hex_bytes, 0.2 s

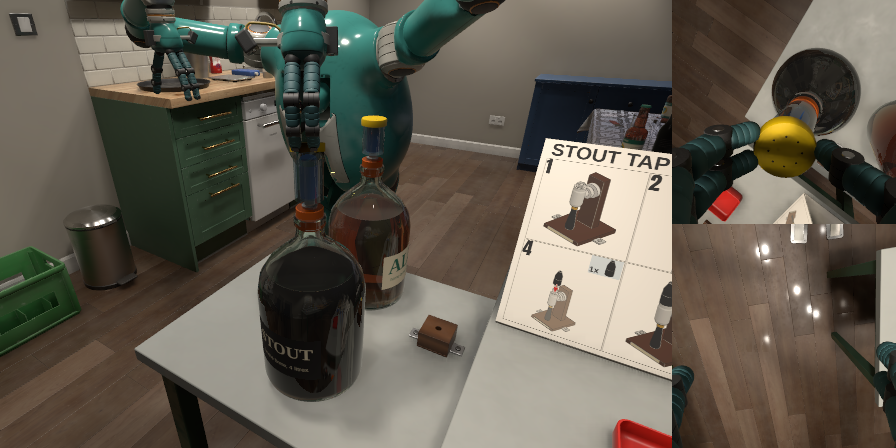R -394 150 1003, 0 100 0, 80 0 -60, 126, tips 0 -75 146, 12 74 147, -12 74 147. L -38 133 506, 1 96 -28, 1 28 96, 38, tips 0 30 145, 12 -25 147, -12 -26 147. Base. Camera 527, 0 45 89, 100 0 0

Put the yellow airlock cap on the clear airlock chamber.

8008008008008008000008008008008008008008008008008027F883C800800800D0A800800800800800800800800800800800800
